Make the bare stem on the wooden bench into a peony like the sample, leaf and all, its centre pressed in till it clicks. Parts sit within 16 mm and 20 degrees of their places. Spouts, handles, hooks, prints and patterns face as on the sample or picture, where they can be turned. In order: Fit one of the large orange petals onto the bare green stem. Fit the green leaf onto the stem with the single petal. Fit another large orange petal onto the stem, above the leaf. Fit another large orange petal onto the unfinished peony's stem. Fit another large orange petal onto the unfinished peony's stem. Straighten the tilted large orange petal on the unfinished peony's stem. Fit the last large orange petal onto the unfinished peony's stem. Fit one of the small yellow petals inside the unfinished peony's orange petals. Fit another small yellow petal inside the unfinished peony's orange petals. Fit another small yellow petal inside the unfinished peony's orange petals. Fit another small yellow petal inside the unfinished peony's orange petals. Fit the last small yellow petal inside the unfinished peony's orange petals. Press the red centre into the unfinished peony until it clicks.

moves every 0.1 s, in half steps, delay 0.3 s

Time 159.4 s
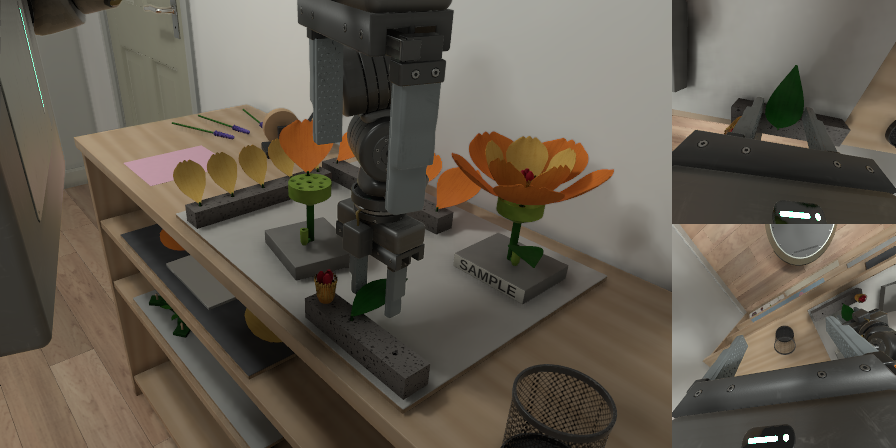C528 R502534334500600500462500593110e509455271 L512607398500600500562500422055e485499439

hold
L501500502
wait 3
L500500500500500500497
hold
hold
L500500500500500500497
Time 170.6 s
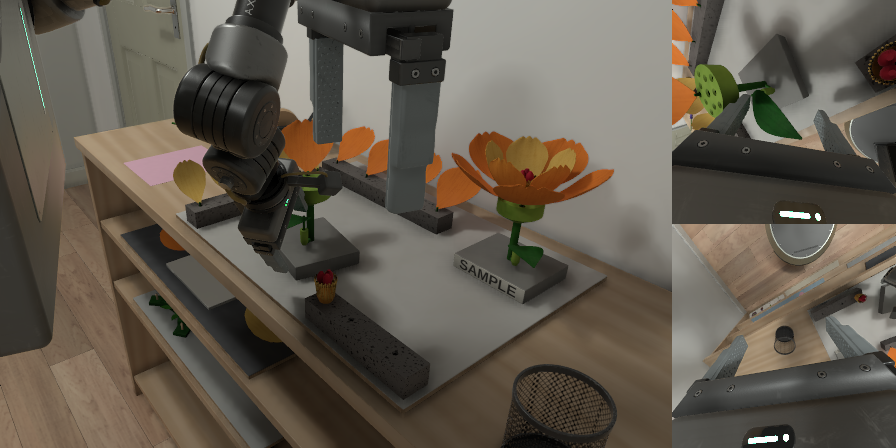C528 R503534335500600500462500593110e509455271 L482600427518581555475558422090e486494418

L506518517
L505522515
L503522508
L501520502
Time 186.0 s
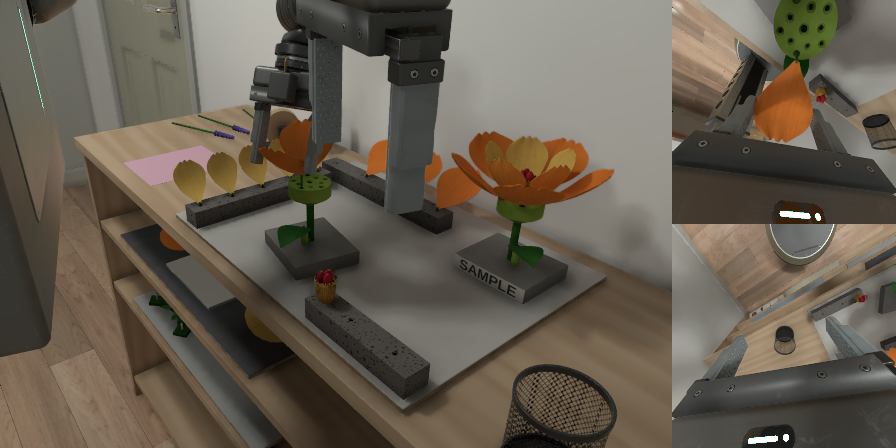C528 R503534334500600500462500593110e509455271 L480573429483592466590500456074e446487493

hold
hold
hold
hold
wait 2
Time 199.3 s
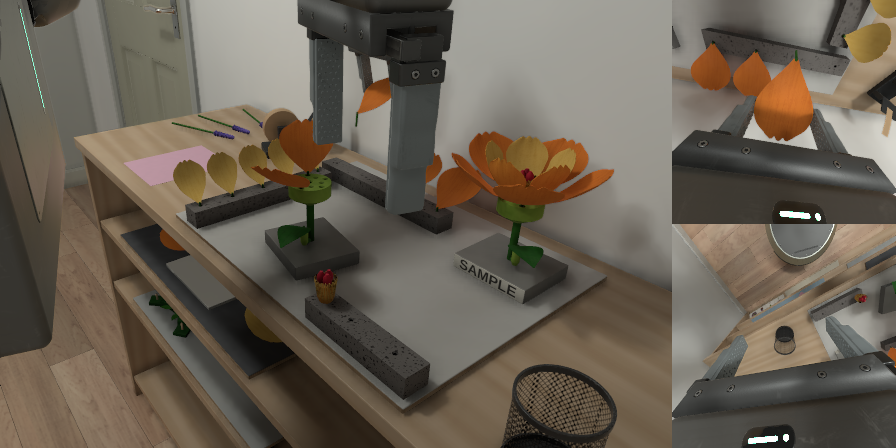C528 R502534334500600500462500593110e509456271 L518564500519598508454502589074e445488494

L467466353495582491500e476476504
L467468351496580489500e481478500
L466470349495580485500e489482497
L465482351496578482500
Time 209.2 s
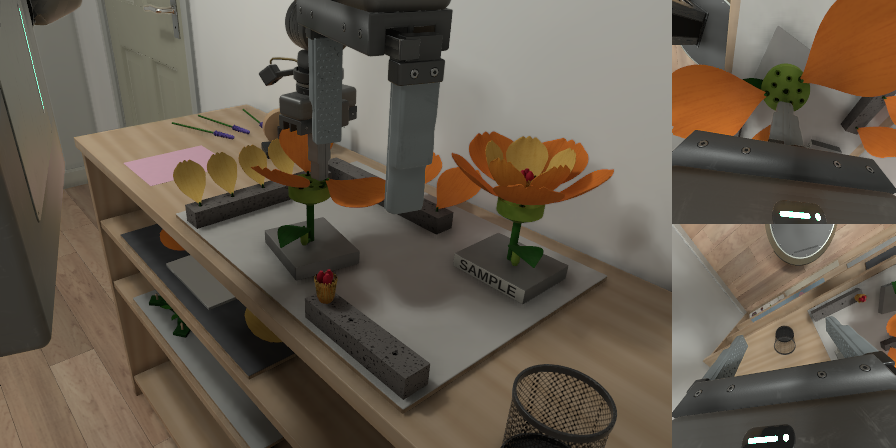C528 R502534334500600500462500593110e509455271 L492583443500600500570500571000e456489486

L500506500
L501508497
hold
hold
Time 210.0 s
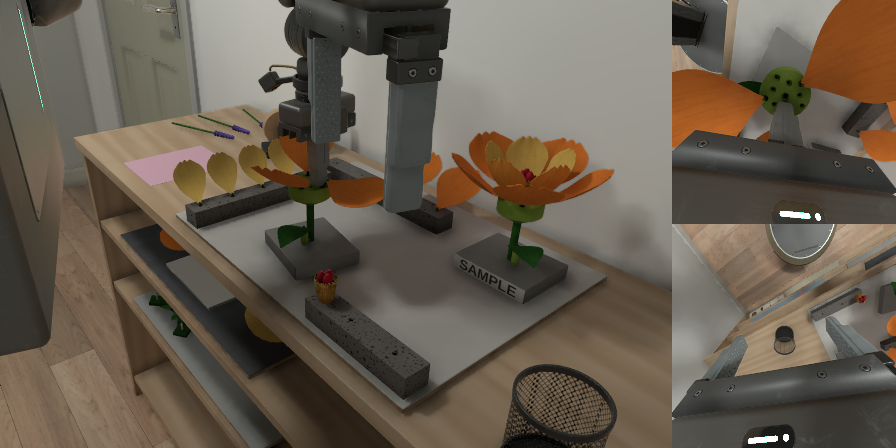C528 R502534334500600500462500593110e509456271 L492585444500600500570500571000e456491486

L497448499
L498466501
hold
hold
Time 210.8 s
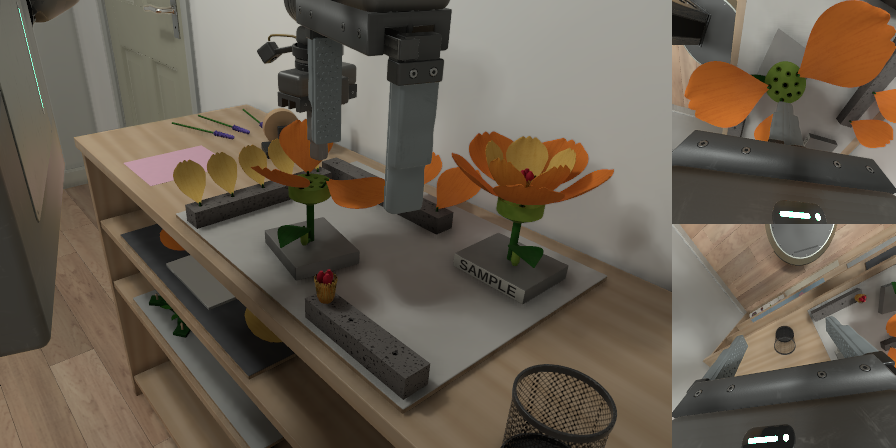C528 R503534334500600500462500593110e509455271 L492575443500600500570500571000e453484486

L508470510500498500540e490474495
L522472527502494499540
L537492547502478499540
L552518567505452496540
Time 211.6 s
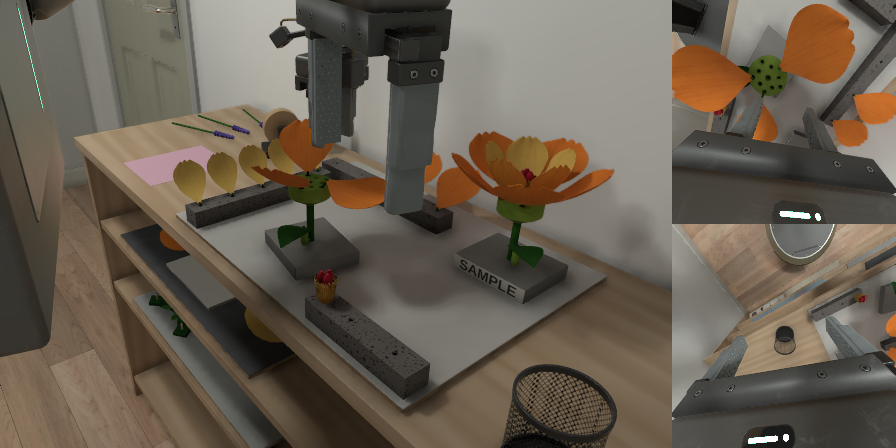C528 R502534334500600500462500593110e509455271 L500572453501600502553497585071e453484486

L556542572505412484500
L558542573504412482500
L558542573504412480500
L559542575502412480500
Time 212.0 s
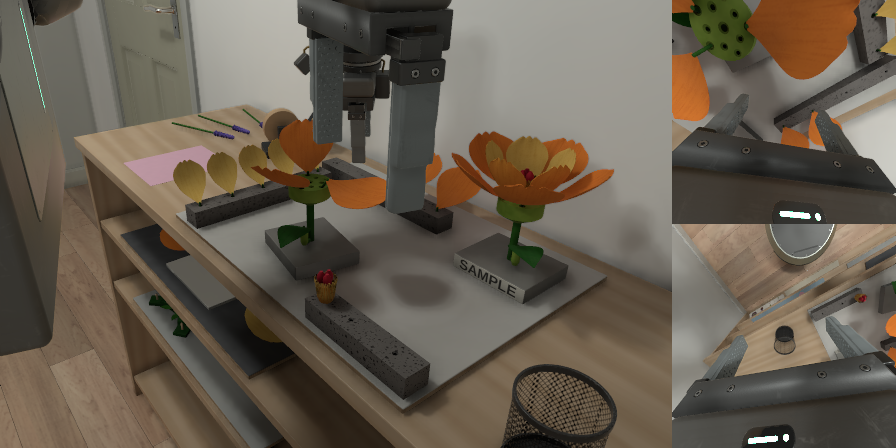C528 R502534334500600500462500593110e509455271 L512580468506599509497491600094e456492486

L558546573501418478500
L555552570502430480500e527550485
L543550553501448485500
L525544530501472489500
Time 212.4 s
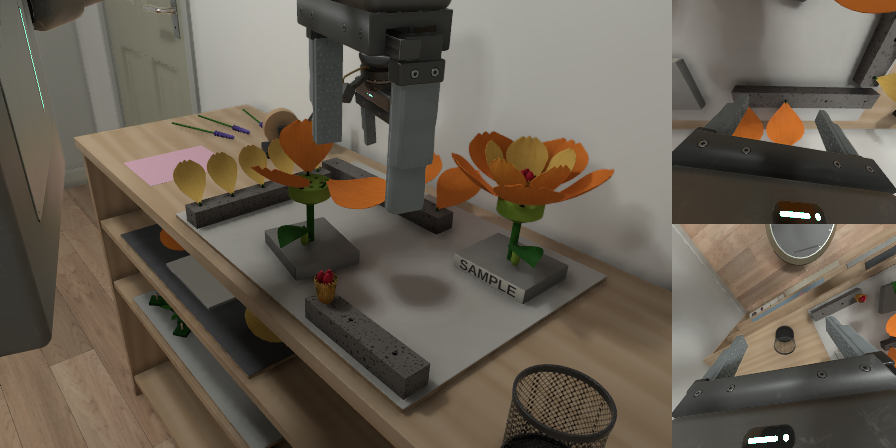C528 R502534334500600500462500593110e509455271 L522587481510598515447493584094e459500486

L512532511
hold
L500504500500500500500
hold
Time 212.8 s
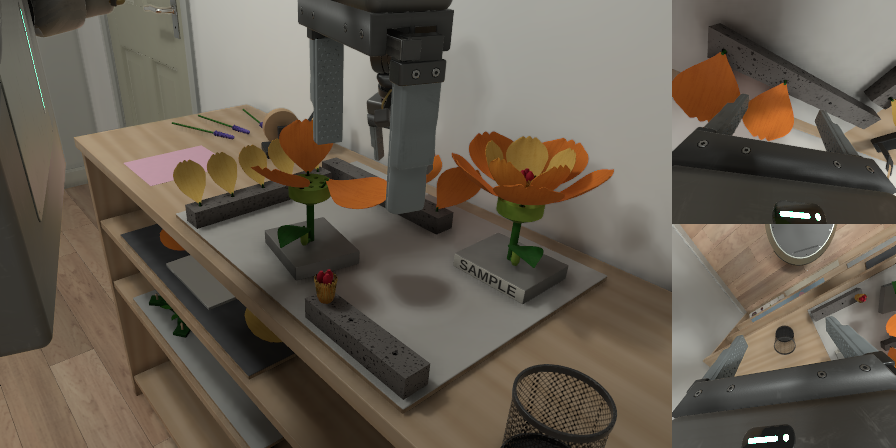C528 R503534334500600500462500593110e509455271 L530597491513597519419499559094e464509483

hold
L500508500
L500516500
L500530500
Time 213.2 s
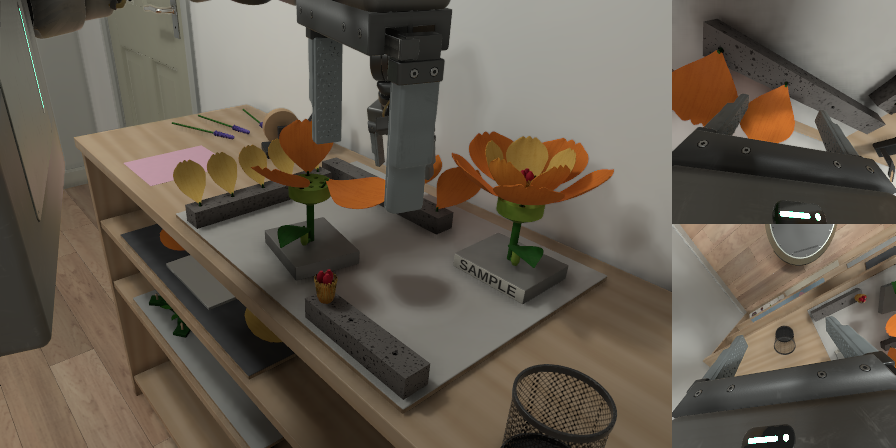C528 R502534334500600500462500593110e509455271 L530599492514597520419500559094e464510483

L501536502e499534504
L504530507
L512512517
L520496523
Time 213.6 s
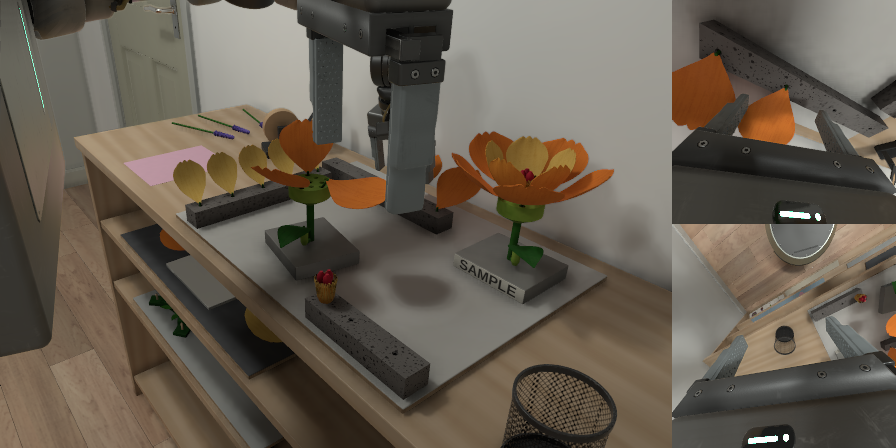C528 R502534334500600500462500593110e509456271 L531603492514597520419500559094e465514483

L519488525
L519484525
L518484523
L517488520
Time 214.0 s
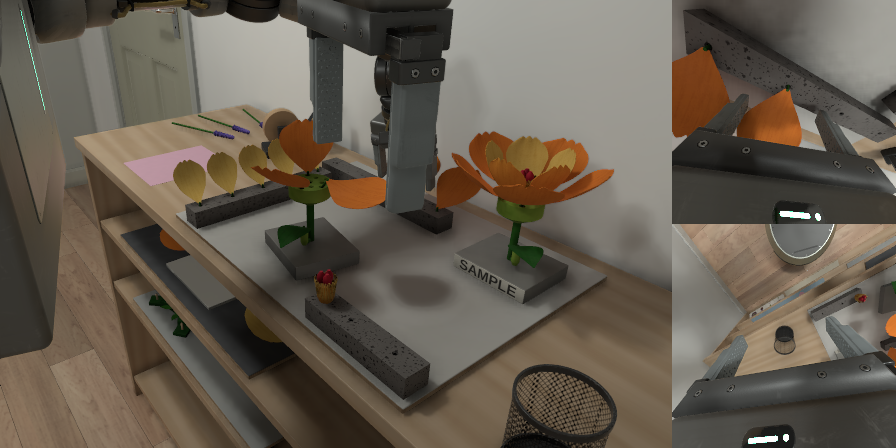C528 R503534334500600500462500593110e509456271 L533605495514597519419500559094e467517481

L511492515
L507496508
L503498503
hold
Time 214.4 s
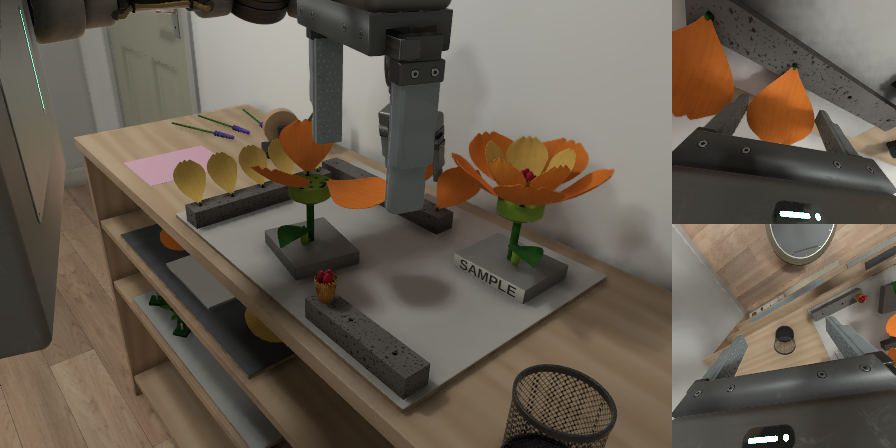C528 R502534334500600500462500593110e509456271 L536603499514597519419500559094e469517478

hold
hold
hold
hold
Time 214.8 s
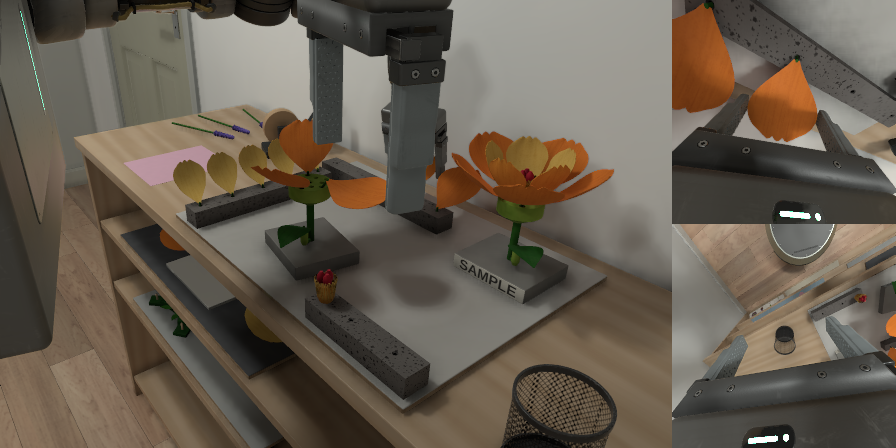C528 R503534334500600500462500593110e509456271 L537602500514597520419500559094e470517477

L498500501
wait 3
L500500500500500500497
L500500500500500500496
hold
L500498500500500500497
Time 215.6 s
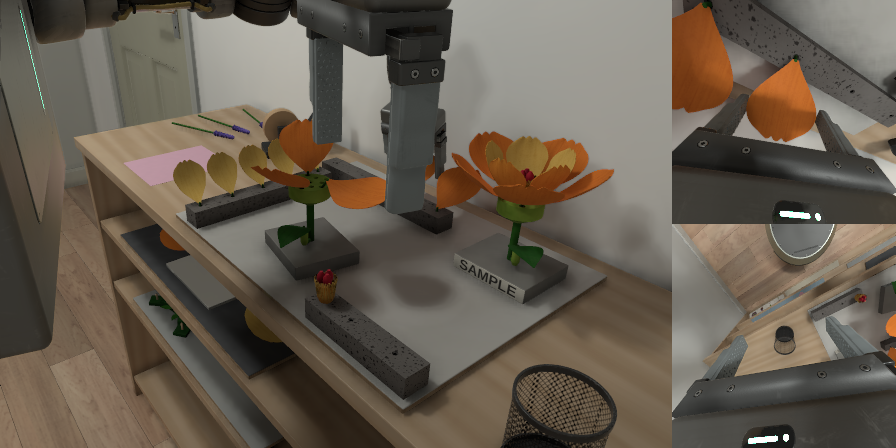C528 R502534334500600500462500593110e509456271 L537602501514597520419500559094e470517477

hold
hold
L500500500500500500497
hold
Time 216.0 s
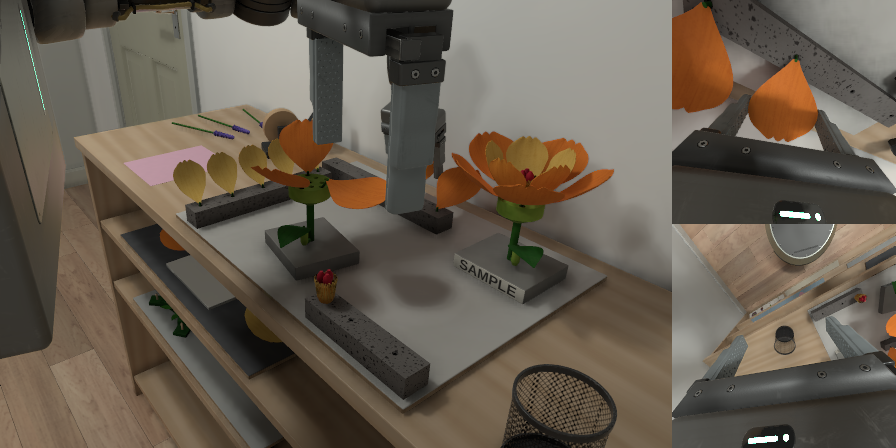C528 R503534334500600500462500593110e509456271 L537602501514597520419500559087e470517477

hold
L500498500500500500497
hold
L498496501
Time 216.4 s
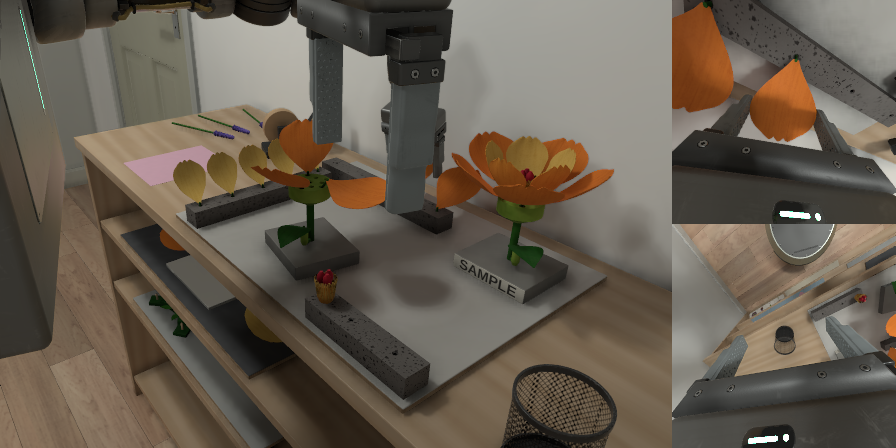C528 R502534334500600500462500593110e509456271 L537602501514597520419500559084e470517477

L498496501500500500497
hold
L500498500
L500498500500500500497
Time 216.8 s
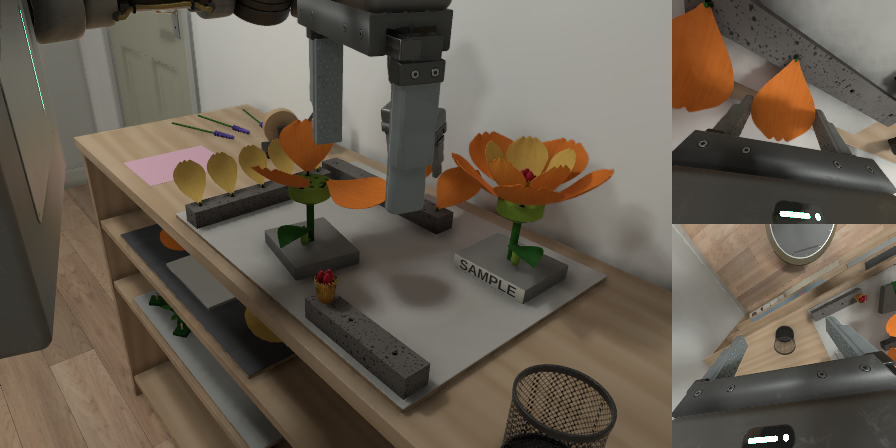C528 R503534334500600500462500593110e509456271 L537602501514597520419500559080e470516477

hold
L500500500
L500500500500500500497
hold
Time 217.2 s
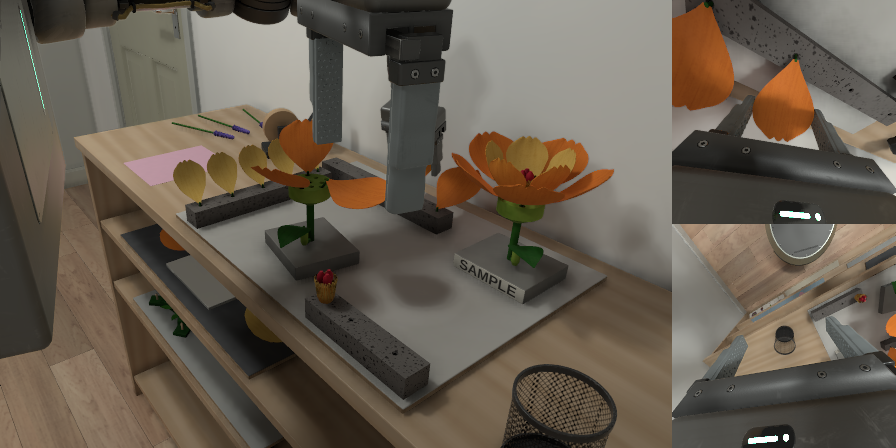C528 R503534334500600500462500593110e509456271 L537601501514597520419500559076e470516477

L500498500
hold
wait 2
L500488500
L500474500
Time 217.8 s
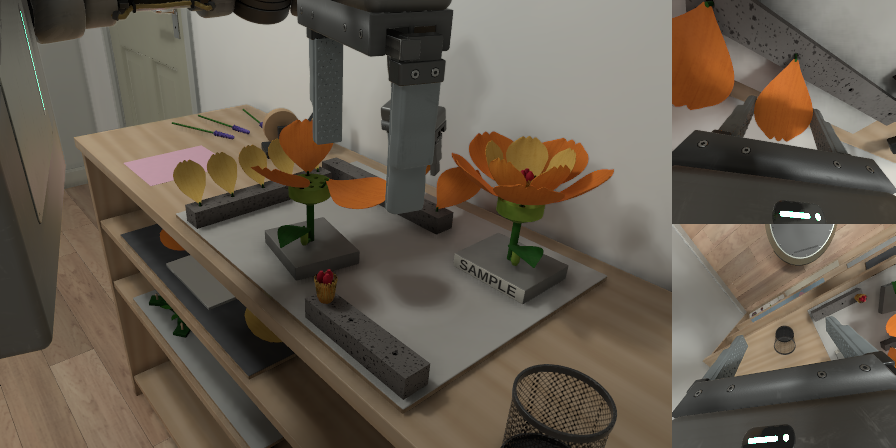C528 R503534334500600500462500593110e509456271 L537601501514597520419500559074e470516477

L500458500
L497448497500502500500
L485428488501514504500
L471414478503530509500
L458418470504554518500
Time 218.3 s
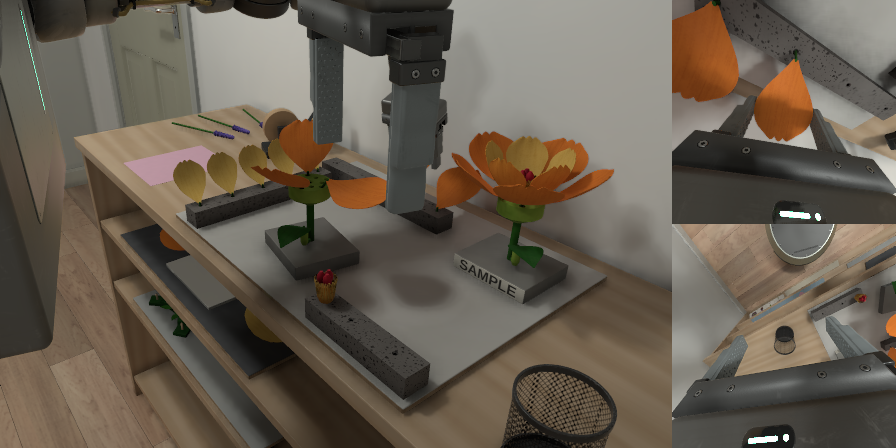C528 R503534334500600500462500593110e509456271 L537596501514597520419500559074e469512478

L452438463506572523500e478436510
L450458464505582528500e482442502
L454468465503586528500e485440494
L455474467501586527500e487442492
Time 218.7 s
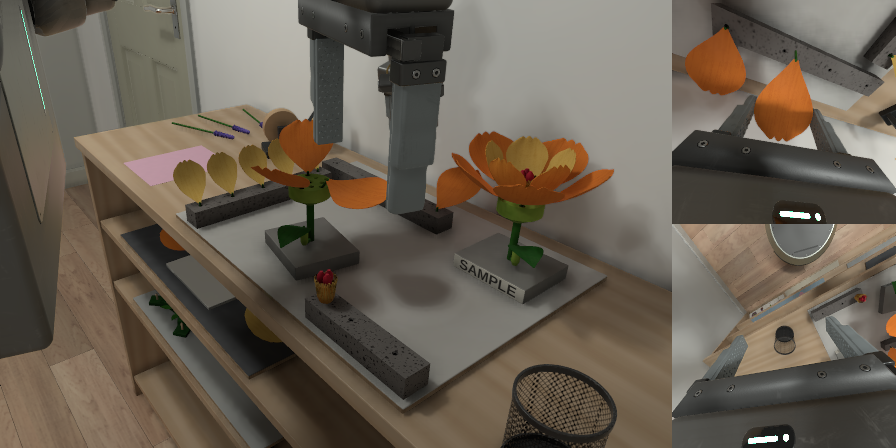C528 R502534334500600500462500593110e509456271 L531581496512598519437493577074e464499481

L454476465501586527500
L452476465498584526500
L452476465498586526500
L455476467496584525500
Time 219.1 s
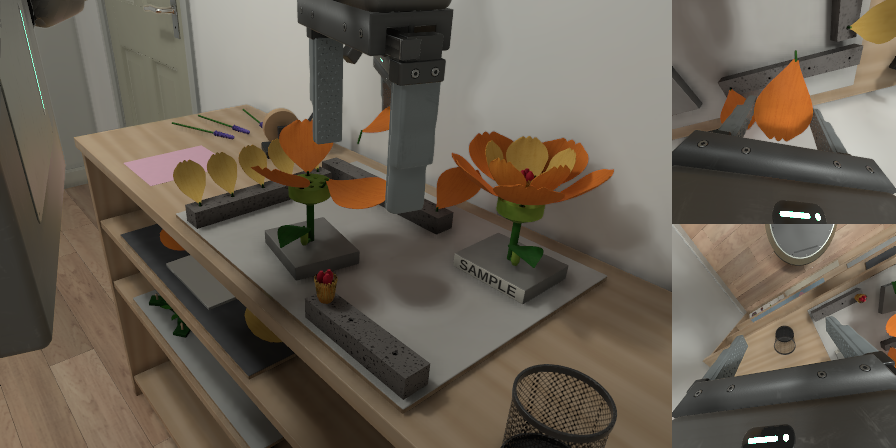C528 R503534334500600500462500593110e509456271 L522574489504599517492484598074e460488481

L456476464493584523500e486460490
L454476465491584524500e485458488
L454476465491586522500e485460488
L455476467489586523500e485464488
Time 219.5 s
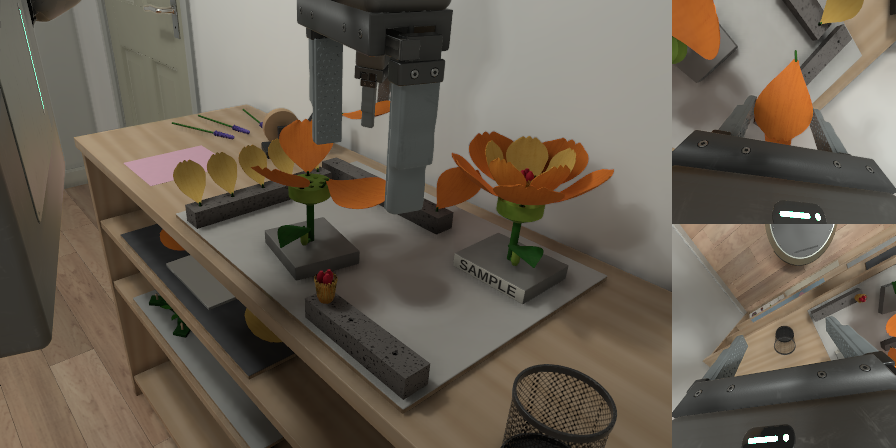C528 R502534334500600500462500593110e509456271 L513570483496599515550489586074e458481480

L455476467489584523500
L455476467486584522500
L454476465484584522500
L454476465482584521500
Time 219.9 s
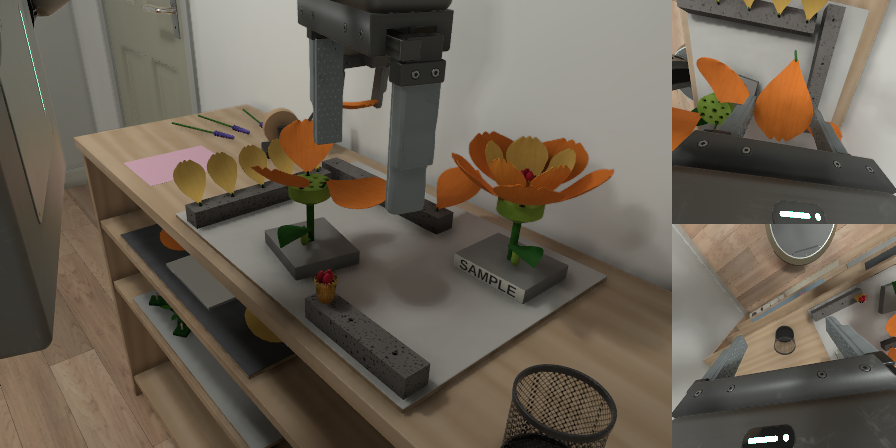C528 R503534334500600500462500593110e509456271 L505565476490599513587502550074e455475478

L454476465482584521500
L455476467479584520500
L455476467477584520500
L455478467477582518500
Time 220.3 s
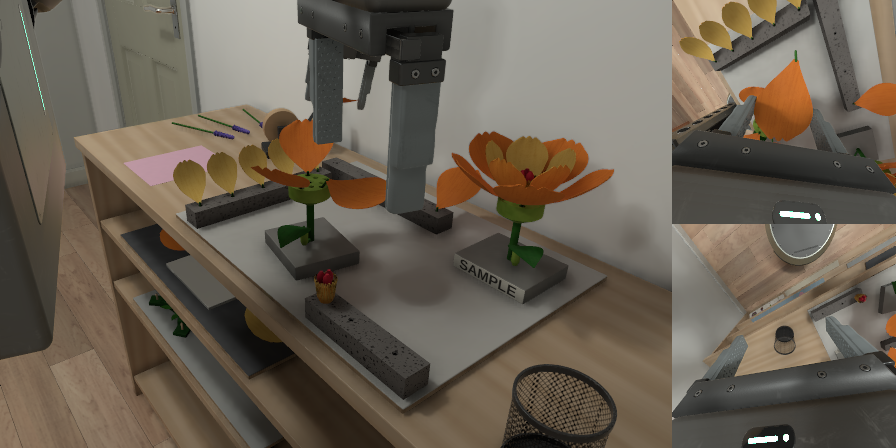C528 R503534334500600500462500593110e509456271 L495560469482598511597520486074e452467475

L454478465475582519500
L452480463472584518500
L452482463470584518500
L449490462470582517500e486478490
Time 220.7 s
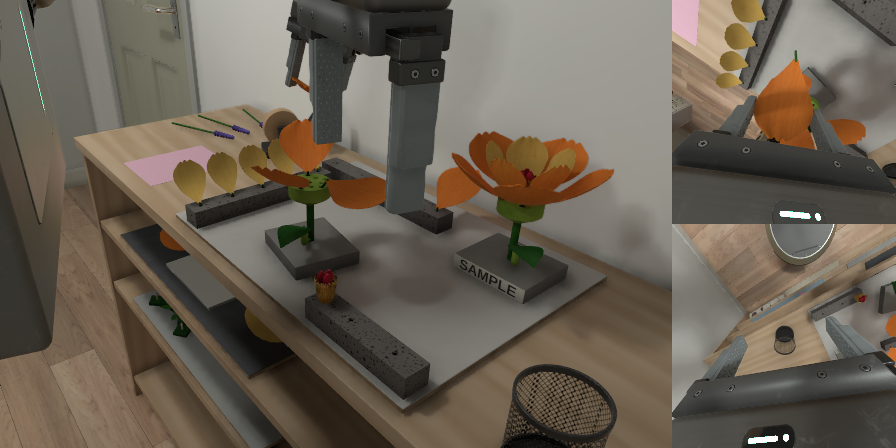C528 R503534334500600500462500593110e509456271 L486556462475596509571525434074e448462473

L449500460470578517500e490482491
L449528462471570514500e503508508
L457554466477558512500e518534521
L472570480485536507500
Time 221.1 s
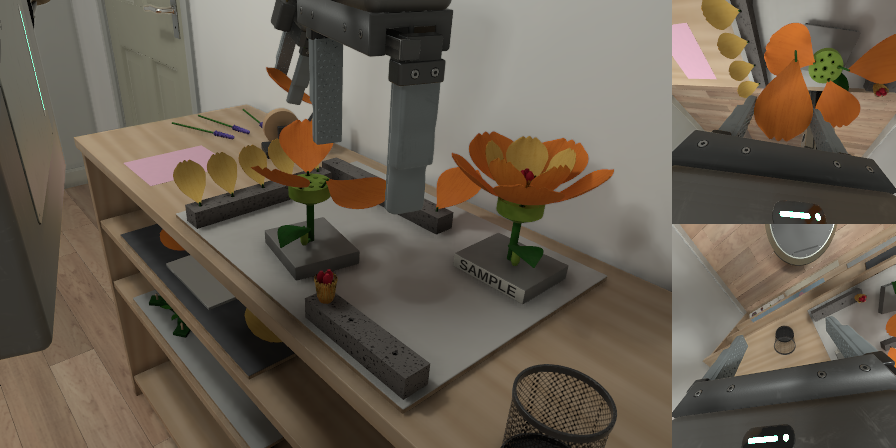C528 R502534334500600500462500593110e509456271 L476553455468594507520514403074e446458471

L489568493e529554524
L500552500496502501500e523550524
L500534500e515540520
L500516500500500500500e508520510
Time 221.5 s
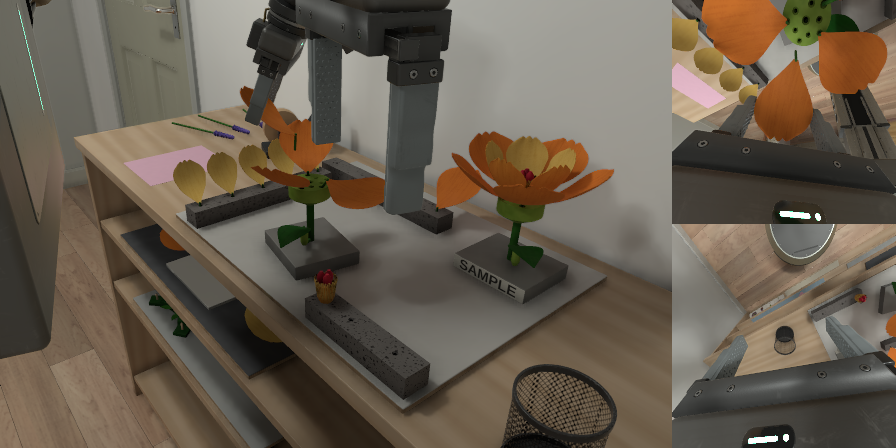C528 R502534334500600500462500593110e509456271 L469563449463593506485500401074e450466475

hold
L499500498
hold
hold
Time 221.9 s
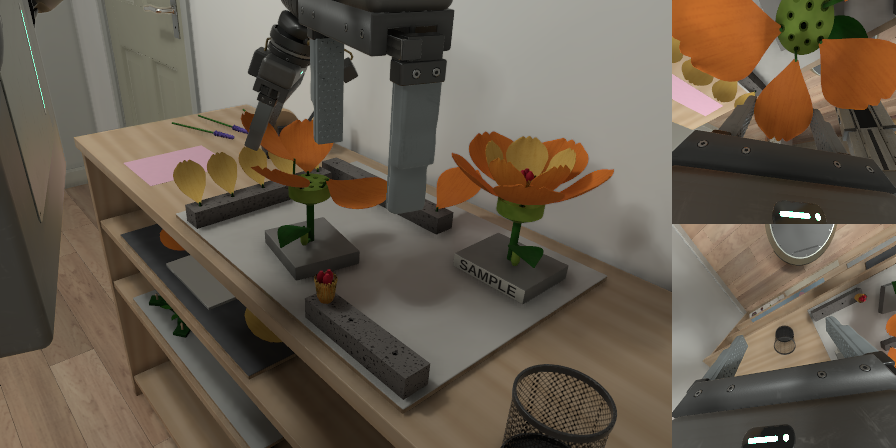C528 R503534334500600500462500593110e509456271 L469569449463593505485499401074e452471478

L500504500
L499510498
L499514498
L500514500
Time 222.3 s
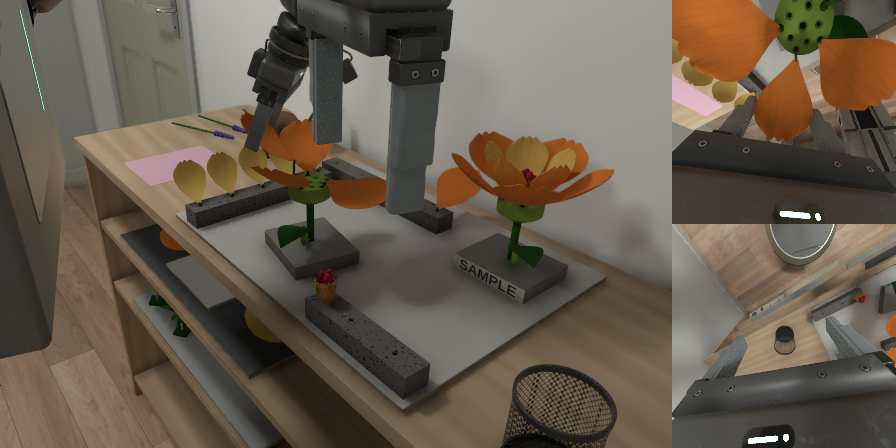C528 R503534334500600500462500593110e509456271 L469569449463593505485500401074e453471478

L500512500
L500510500
hold
L500504500
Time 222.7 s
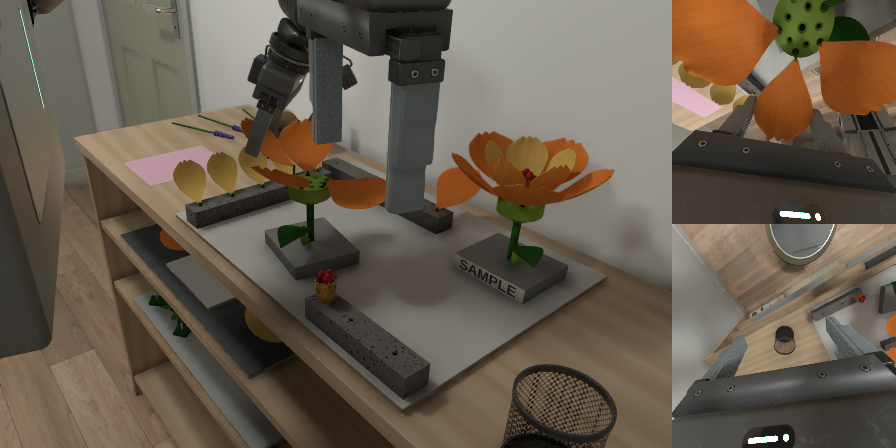C528 R502534334500600500462500593110e509456271 L469572449463593505485500401074e454473478

hold
hold
hold
L500504500499500498500
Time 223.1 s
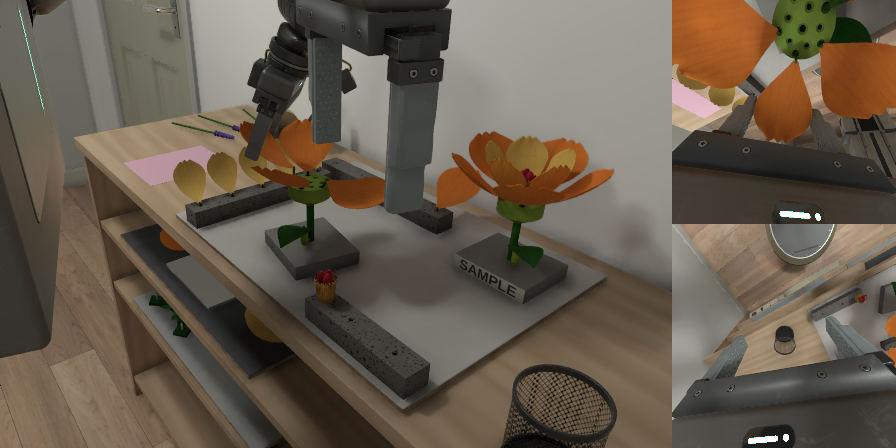C528 R502534334500600500462500593110e509456271 L469573449463593505485500401074e454474478

L498508501499498496500
L498512501500498494500
L501514502499500492500
L500514500499500492500
L500514500498498494500
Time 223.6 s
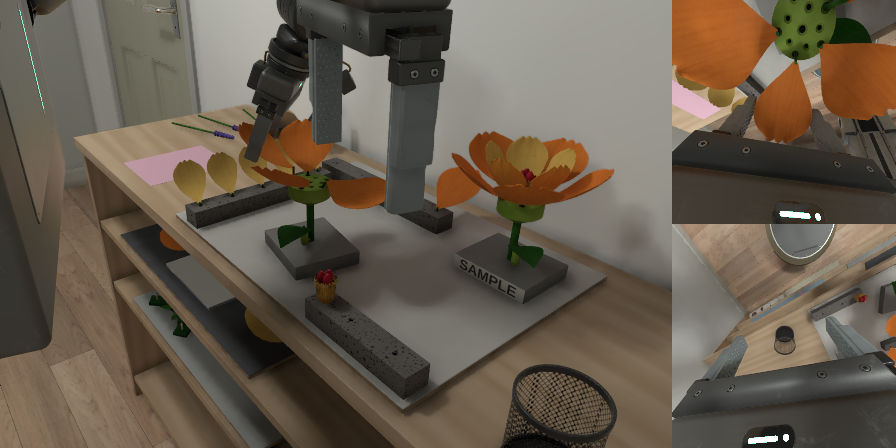C528 R502534334500600500462500593110e509456271 L469574449464593505486499401074e453474480

L500514500498498494500
L498514501499500492500
L498512501499500492500
hold
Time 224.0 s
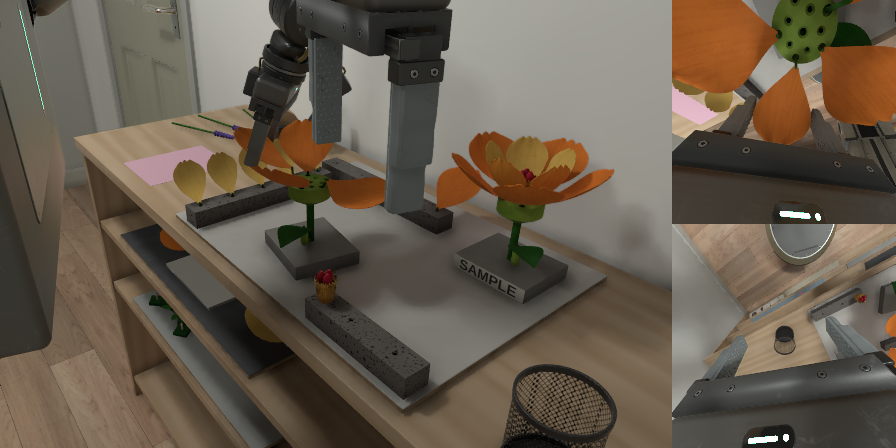C528 R502534334500600500462500593110e509456271 L469577449468595504486499401074e452476482

hold
hold
L500496500
L500492500
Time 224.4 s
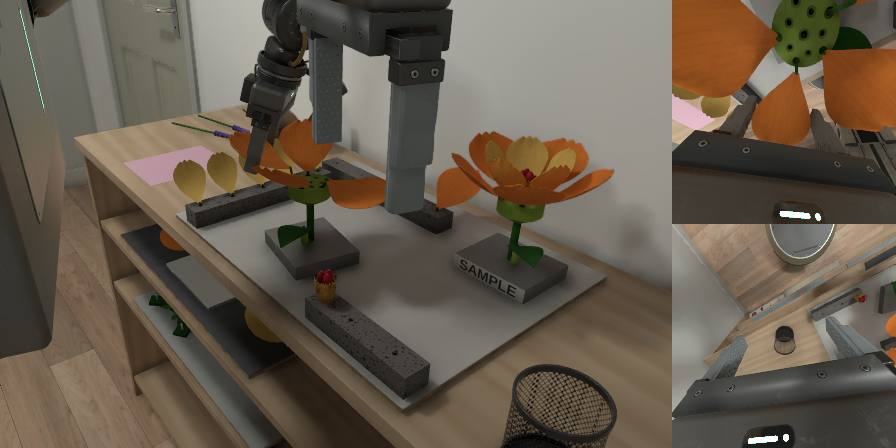C528 R502534334500600500462500593110e509456271 L468578449472596503486499401074e451477483

hold
hold
hold
L497486499
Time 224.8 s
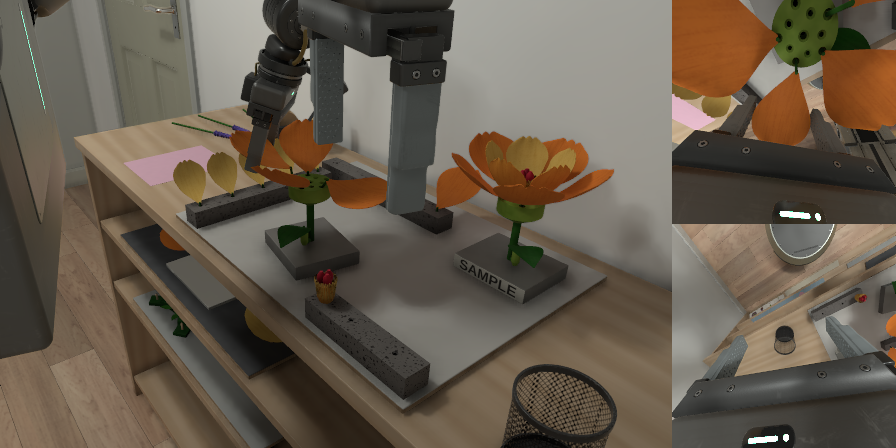C528 R503534334500600500462500593110e509456271 L469578449472596503486499401074e451476483

L497474499
L498466501
L498468501
L500478500
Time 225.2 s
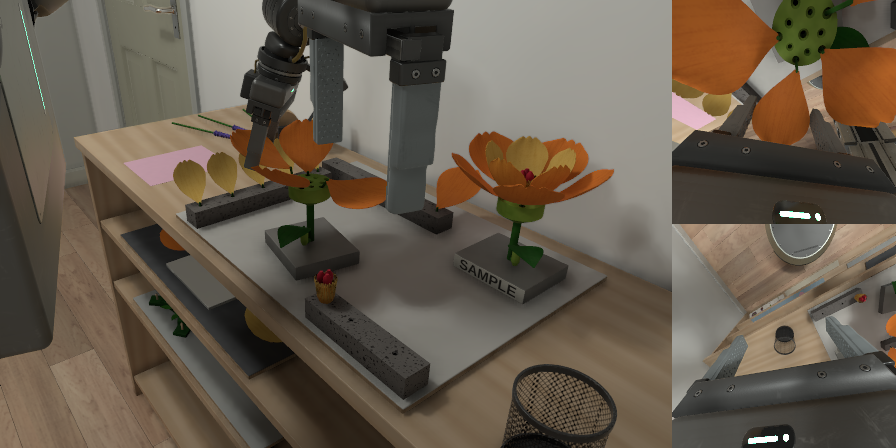C528 R503534334500600500462500593110e509456271 L469575449472596503486500401073e450475483

hold
hold
hold
hold
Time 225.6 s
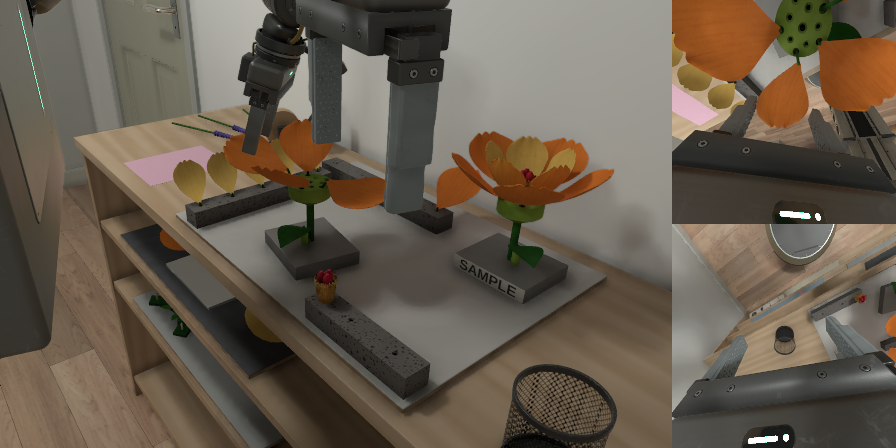C528 R502534334500600500462500593110e509456271 L468571449472596503486499401073e448472483

hold
hold
hold
hold
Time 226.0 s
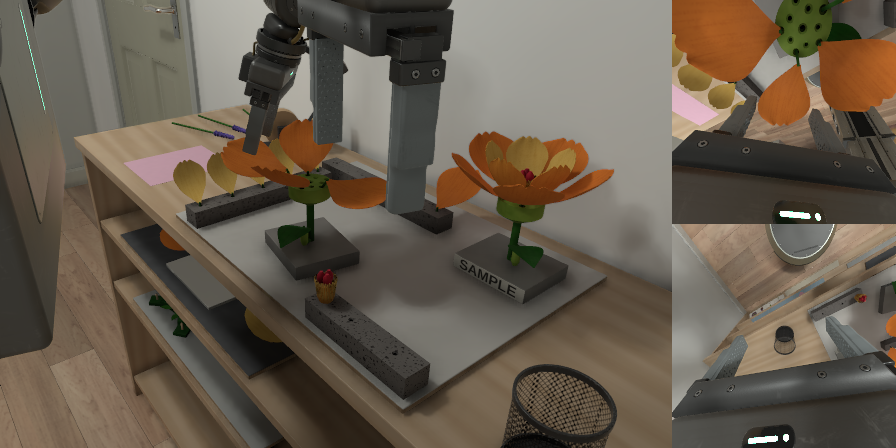C528 R502534334500600500462500593110e509456271 L468571449472596503486499401073e448472483

hold
L498500501504500526500
L498500501509502552500e587510420
L502500499512502566500
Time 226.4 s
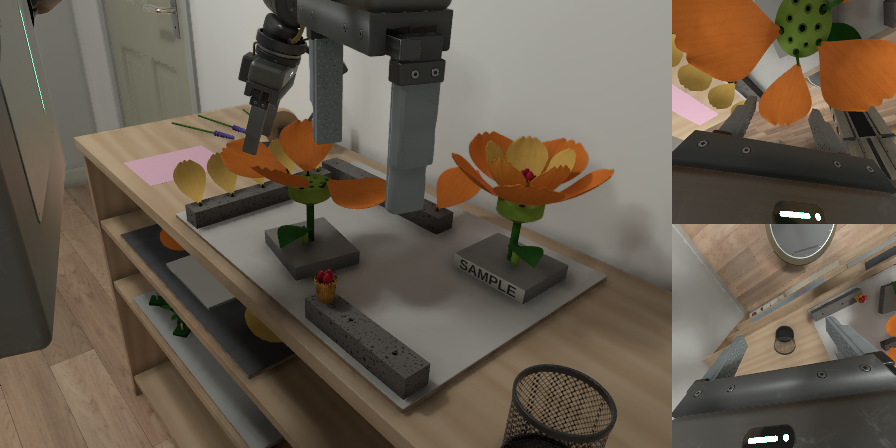C528 R503534334500600500462500593110e509456271 L468571449472596503486499401073e448472483

L505496496510502562500e608524375
L503496495507502540500
hold
hold
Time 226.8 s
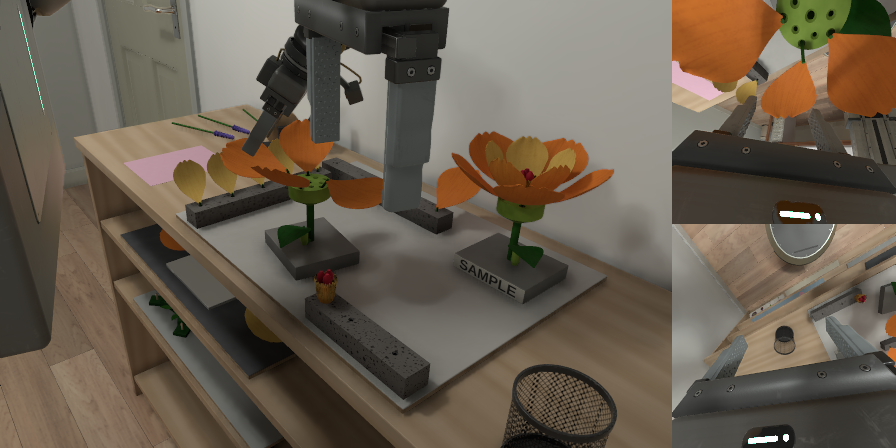C528 R503534334500600500462500593110e509456271 L468571449439578509485500401073e466475465

L494500506500500500500
hold
hold
hold
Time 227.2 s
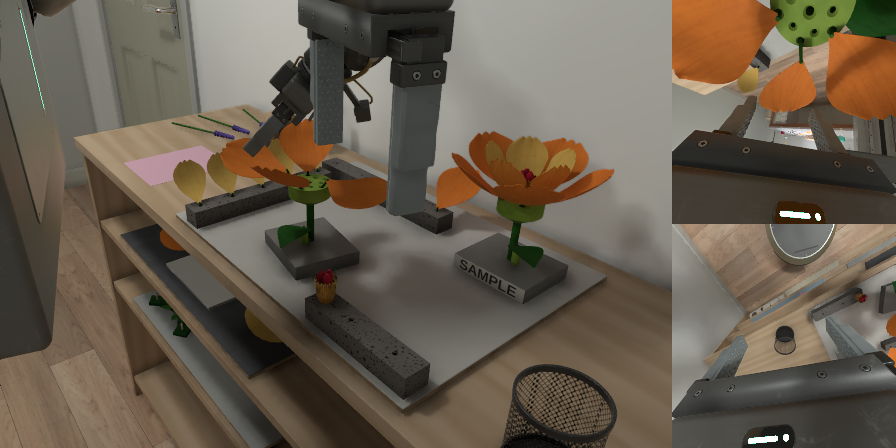C528 R502534334500600500462500593110e509456271 L468570449433574511484500401073e470476459

hold
L507500496499500479500
L518502492500502456500
L528504489499504433500
